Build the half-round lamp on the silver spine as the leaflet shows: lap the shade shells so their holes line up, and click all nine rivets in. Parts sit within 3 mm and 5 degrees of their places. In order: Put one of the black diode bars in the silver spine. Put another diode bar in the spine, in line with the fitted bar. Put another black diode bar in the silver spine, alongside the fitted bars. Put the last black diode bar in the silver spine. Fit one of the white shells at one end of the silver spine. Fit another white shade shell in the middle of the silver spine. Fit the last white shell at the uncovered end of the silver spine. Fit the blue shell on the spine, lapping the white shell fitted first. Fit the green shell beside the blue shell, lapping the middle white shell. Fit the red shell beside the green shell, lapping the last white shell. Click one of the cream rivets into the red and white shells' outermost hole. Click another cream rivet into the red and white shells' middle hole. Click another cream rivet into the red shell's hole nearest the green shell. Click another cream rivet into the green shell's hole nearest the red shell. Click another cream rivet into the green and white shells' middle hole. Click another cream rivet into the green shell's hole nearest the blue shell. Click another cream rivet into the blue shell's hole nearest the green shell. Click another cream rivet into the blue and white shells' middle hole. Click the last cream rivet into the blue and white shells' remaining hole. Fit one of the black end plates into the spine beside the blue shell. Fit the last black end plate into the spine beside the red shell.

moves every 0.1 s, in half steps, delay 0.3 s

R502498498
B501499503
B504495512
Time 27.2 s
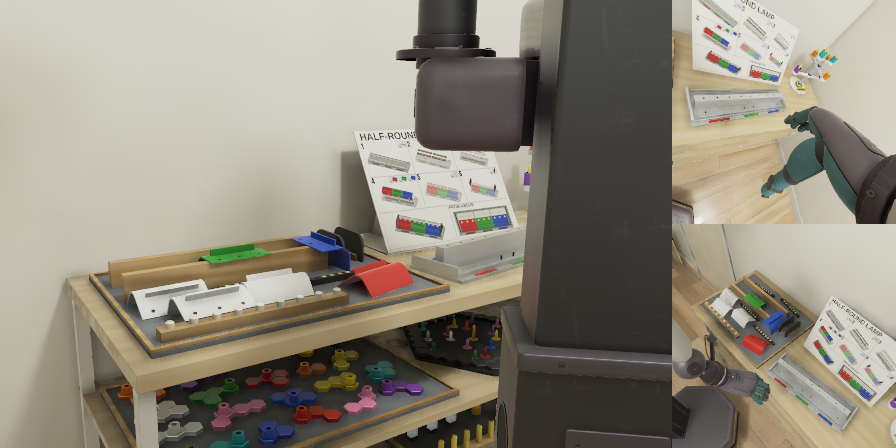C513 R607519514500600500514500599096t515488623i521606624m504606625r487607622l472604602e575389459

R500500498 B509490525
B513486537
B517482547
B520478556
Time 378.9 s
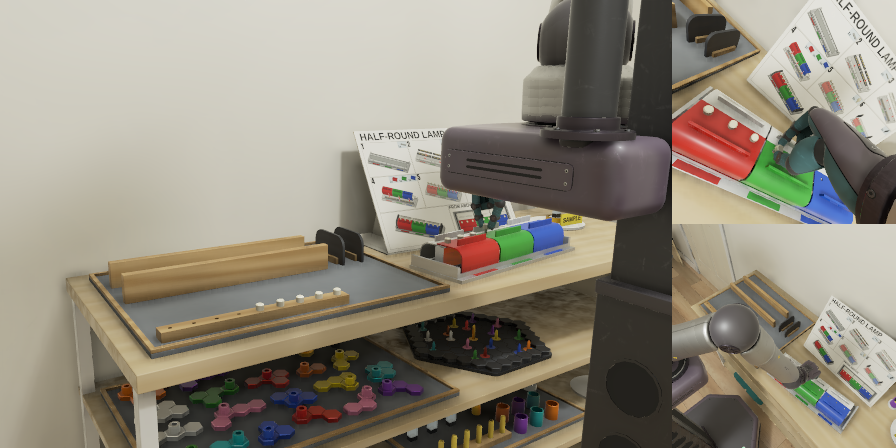C513 R581570570499600501436498577001t515535624i516559626m506544565r490542557l478541552e608437518

hold
hold
hold
R499500496t500504499i500496499
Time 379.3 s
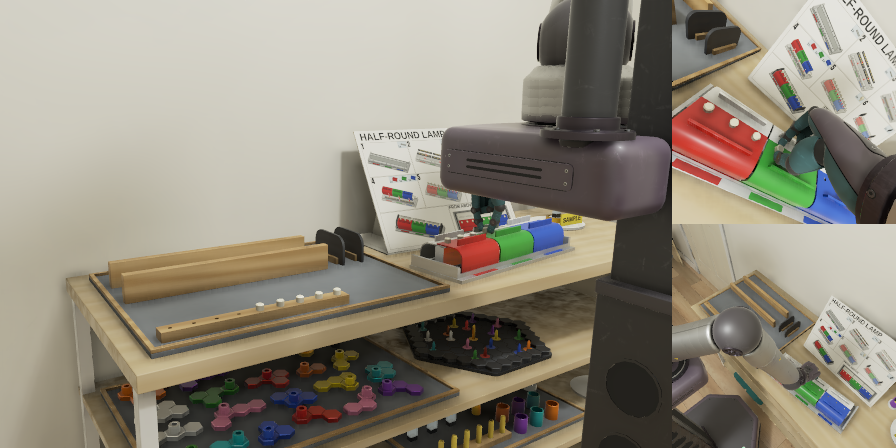C513 R582571571499600501436498577001t515535624i516559626m506544565r490542557l478541552e609438519

Rt500501500i500499500
Rt500498500i500502500
R500500498t500496500i500504500
hold
Ri500502500m500500501
Rm500501503r500500503l500500502
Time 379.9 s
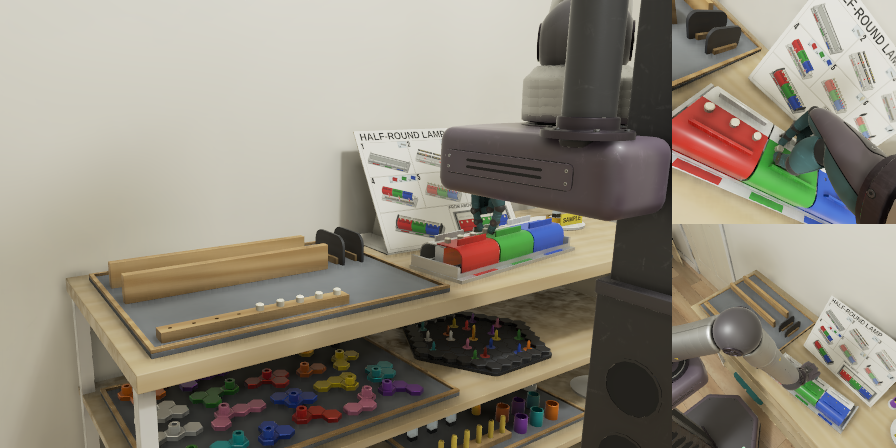C513 R581571570499600501436498577005t515533625i516561626m506544565r490542557l478541552e609438519

Rm500501504r500500504l501498505
Rm500501504r500500504
Rm500500502r500498505l500500503
R502496498m500498505l500500503
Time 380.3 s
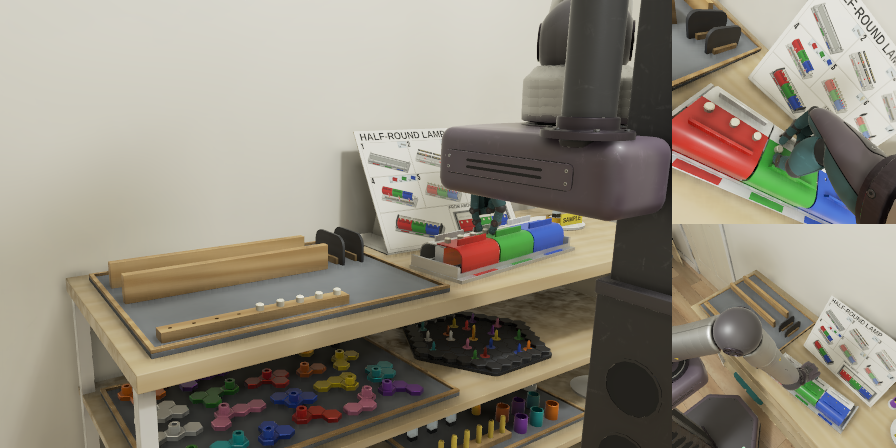C513 R581571571499600501436498577008t515531625i516563626m506545567r490542559l478541553e609438519

Rr500498503l500500502
R500492498m500499504r500500502
R500490498l501500501
R500486498500500498500r500500501
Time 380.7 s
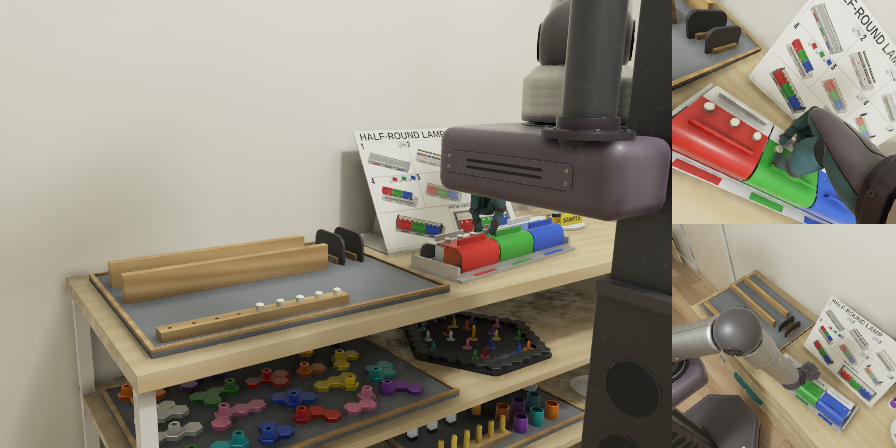C513 R582571571499600501436498577007t515531625i516563626m506543573r490540565l478539558e609438519

R500484498
R500486498498500498500
R500490498498500498500
hold
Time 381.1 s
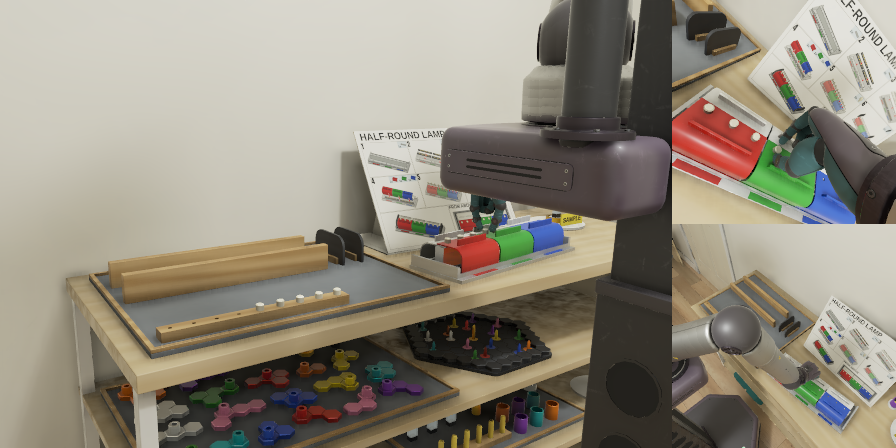C513 R581570571499600501436499577007t515531625i516563626m507543574r490540566l479539559e608437518

hold
hold
hold
Rt500506500i500494500
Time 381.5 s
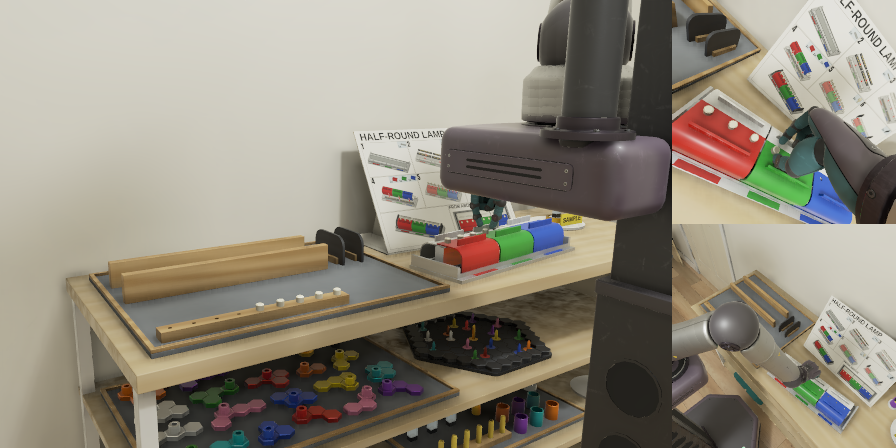C513 R582569571500600500436500577007t515531625i516563626m507543574r490540566l479539559e607436518

hold
Rt500506500i500494500
Rt500506500i501493500
Rt500505500i501494500
Rt500505500i501494499
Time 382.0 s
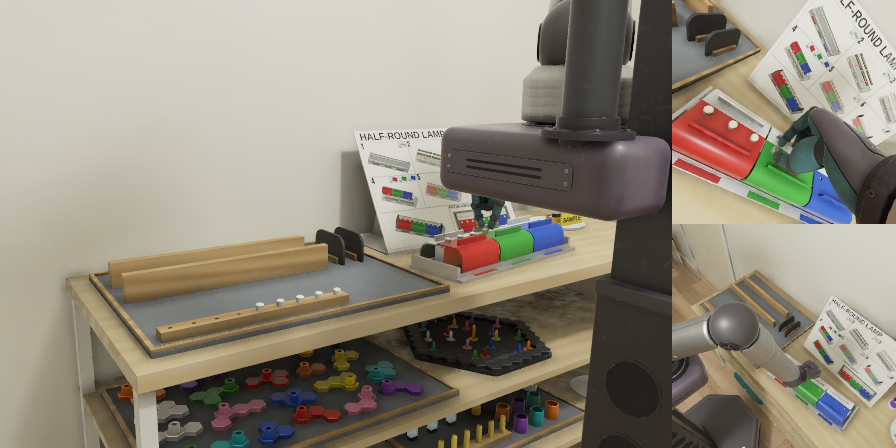C513 R581569571500600500436500577000t515537625i516558626m506543574r490540566l479539559e607436518

R499502496t500506498i501493498r500500499
R501510496t501510496i502489496m500500497r500500497l500500498
R501516494t501505498i501494498
R503518493i501494498m500500497r500500497l500500497e515518506
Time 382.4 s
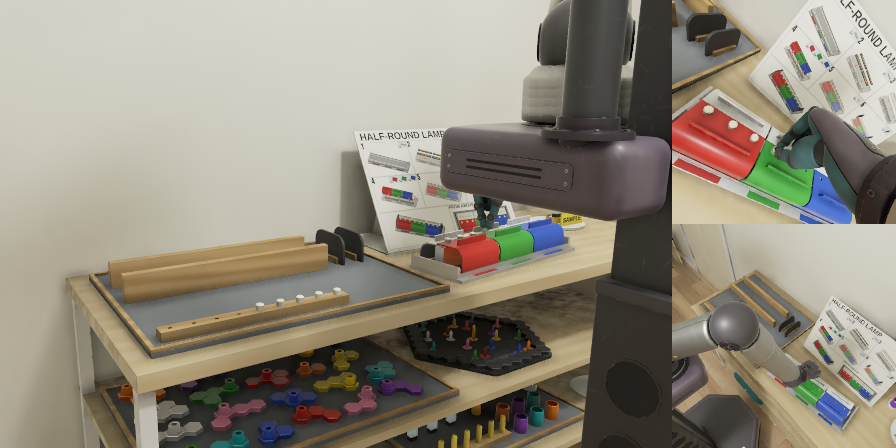C513 R581569571500600500436500577000t515541625i517553626m506543574r490540566l479539559e607436518

R505522493t501508497i501491497m500500497r500500497
R507528491t501510497i501490497m500500497l501501498
R507530491t501511496i502489496m500500497r500501497l501501498
Rt502512496i502488496m500500497l500501498
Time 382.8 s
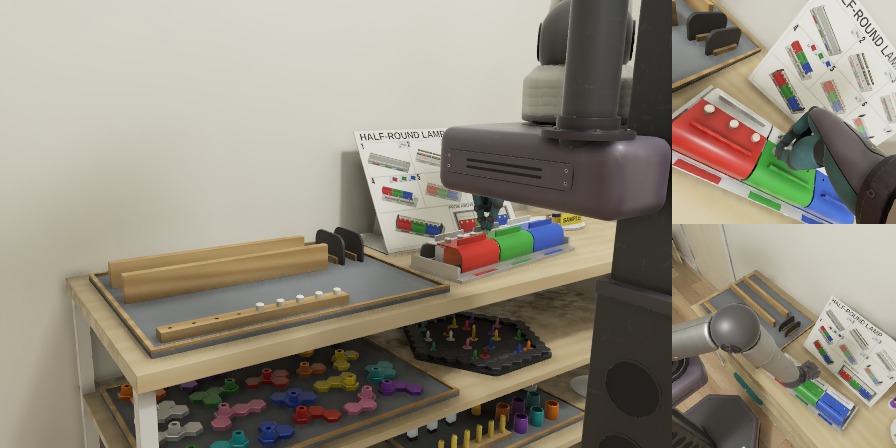C513 R581570570499600501436499577000t515541624i517551626m507544571r490540563l479539557e608437519

Rt502513496i502487495m500500497r500501497l500500498
Rt502514495m500500497l500500498
Ri502487495r500501498l500501498
Rm500501498r500501498
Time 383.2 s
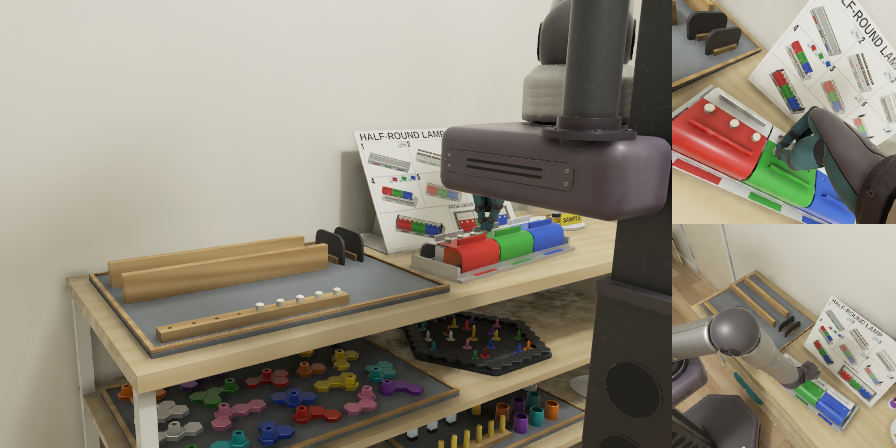C513 R581570570499600501436498577000t514541624i517551625m507544567r490541560l479541554e609438519

hold
R505520493t502512496i502489496
R503510495t501503498i500498498m500499504r500499503l500500501
R502502498t501493500i499508500m500498508r500499504l501498505
R500498498t501490500i499512500m500499508r500499508l501498507
R500496498i499514499m500500506
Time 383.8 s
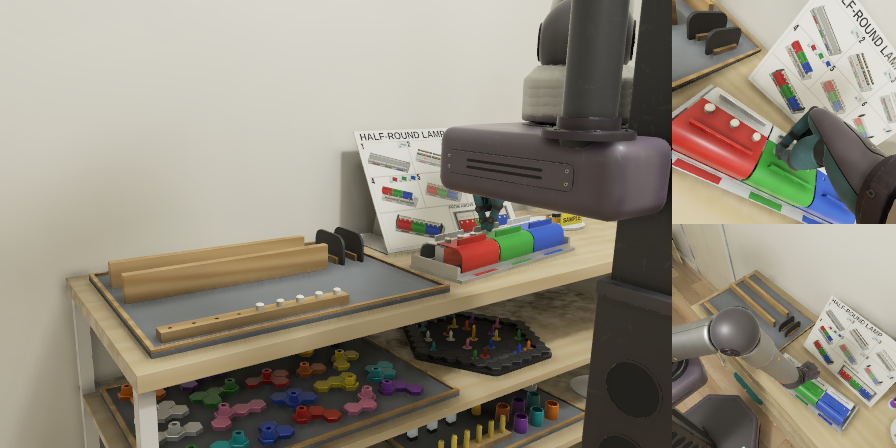C513 R581570570499600501436499577000t514541624i517551625m507545564r490542557l478542552e609438519

Ri498513499m500500502l500499503
R500498500i499506500m500501502r500500502
R500504500i500500501l500500501
R502508498i500497501
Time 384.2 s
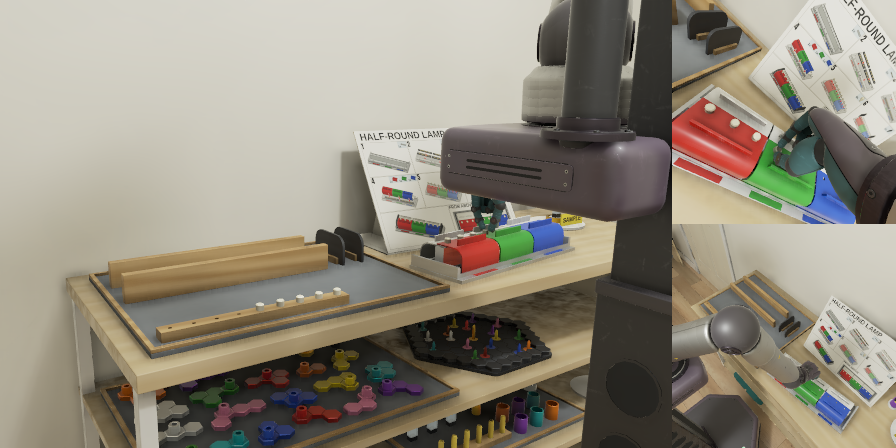C513 R581570570500600500436500577006t515532624i516562625m507543573r490541565l479539559e608437518

R502510498
R502508498
hold
hold
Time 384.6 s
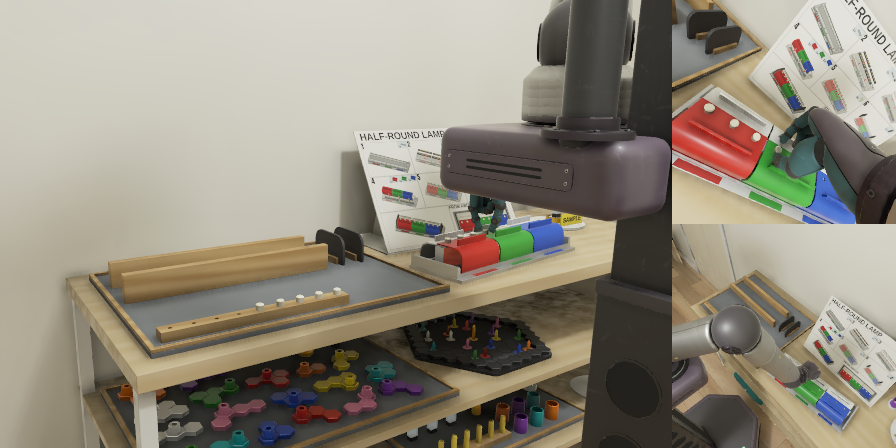C513 R581571570500600500436500577008t515531624i515564625m507544574r490540566l479539560e608438519

hold
hold
Rt500504500i501496500
hold
